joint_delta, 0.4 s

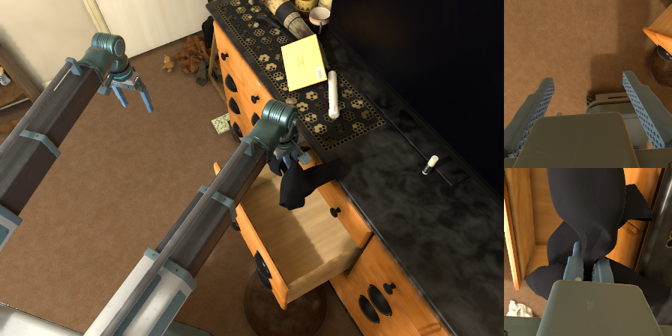R joints 14 130 118 -6 -82 -59, 709 -357 871, 12 -13 -98, 70 -69 17, 8. L joints 0 146 196 0 -90 0, 793 170 868, 0 0 -100, 0 -100 0, 80. Torso joints 618. Camera 177 -456 1755, 48 20 -86, 30 -95 -5

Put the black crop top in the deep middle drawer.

R511515515549417485497
